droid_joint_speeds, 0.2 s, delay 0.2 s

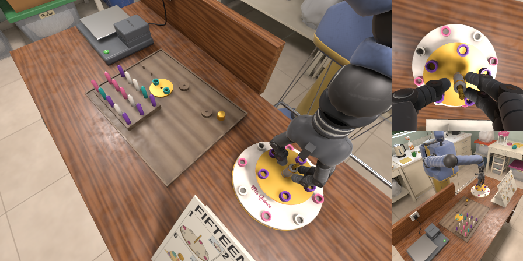R joints 113 8 -108 111 -65 15 91, 611 159 131, -1 7 -100, -21 97 7, 25, tips 0 -24 177, 15 23 178, -15 23 178. Torso joints 574. Camera 898 178 594, -26 -43 -86, -85 52 0

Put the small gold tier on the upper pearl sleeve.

[0.22, 0.14, 0.08, 0.04, -0.06, 0.25, -0.06, 0.47, 0.000, -0.086, 0.001, 0.000, 0.083, 0.000, 0.000, 0.083, 0.001, 0.004]
